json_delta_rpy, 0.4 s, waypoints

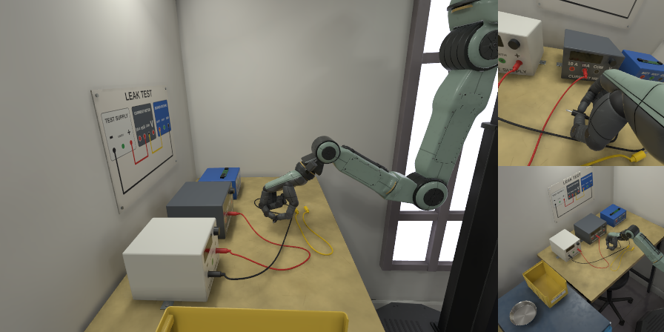R 603 104 41, 13 35 -93, 94 -35 0, 1, tips 23 38 129, 25 62 132, 8 54 75, -13 51 68. Camera 567 820 457, 14 -94 -32, -99 -13 -5

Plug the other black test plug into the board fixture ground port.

{"arm": {"position": {"x": 16.4, "y": -92.7, "z": 10.2}, "rotation": {"roll": -0.9, "pitch": 0.0, "yaw": -17.9}, "grip": 0.00, "thumb": {"thumb_x": 0.0, "thumb_y": 15.0, "thumb_z": -6.9}, "index": {"index_x": 2.9, "index_y": -15.0, "index_z": -11.0}, "middle": {"middle_x": 0.0, "middle_y": -0.5, "middle_z": 0.4}, "ring": {"ring_x": 0.0, "ring_y": 1.0, "ring_z": 0.0}}}
